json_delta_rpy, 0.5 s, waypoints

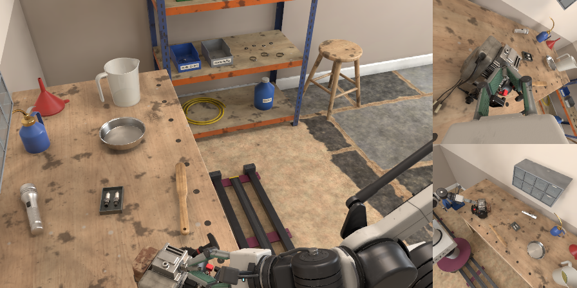R 501 -141 182, 65 -59 -47, -16 -72 68, 10. Camera 583 284 863, -22 -73 -65, -96 29 0

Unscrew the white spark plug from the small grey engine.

{"arm": {"position": {"x": -0.8, "y": 0.4, "z": 0.3}, "rotation": {"roll": 37.3, "pitch": -19.4, "yaw": -29.9}, "grip": 0.16}}
